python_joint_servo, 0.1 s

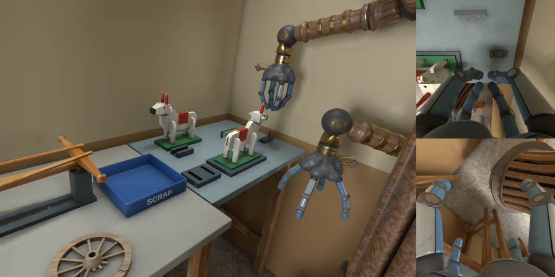R joints 50 22 -117 113 20 -102 -68, 339 57 787, 0 0 -100, -79 62 0, 195, tips 0 -110 179, 109 0 179, 0 109 179, -109 0 179. L joints -53 88 107 98 -86 -73 136, 684 163 1011, -1 1 -100, 100 3 -1, 22, tips 0 20 179, 20 0 179, 0 -21 179, -21 0 179. Torso joints 470. Base. Camera -377 456 1273, 92 -3 -39, 2 -99 11
right.servo_j([0.865, 0.387, -2.048, 1.970, 0.343, -1.776, -1.188])
right.gripper.move(0.195)
right.move_thumb(0.000, -0.110, 0.179)
right.move_index(0.109, 0.000, 0.179)
right.move_middle(0.000, 0.109, 0.179)
right.move_ring(-0.109, 0.000, 0.179)
left.servo_j([-0.929, 1.533, 1.873, 1.714, -1.498, -1.278, 2.369])
left.gripper.move(0.022)
left.move_thumb(0.000, 0.020, 0.179)
left.move_index(0.020, 0.000, 0.179)
left.move_middle(0.000, -0.021, 0.179)
left.move_ring(-0.021, 0.000, 0.179)
torso.move(0.470)
base.move(0.000, 0.000, 0.000)

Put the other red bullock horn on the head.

left.servo_j([-0.889, 1.483, 1.901, 1.576, -1.476, -1.238, 2.451])
left.move_index(0.020, 0.000, 0.180)
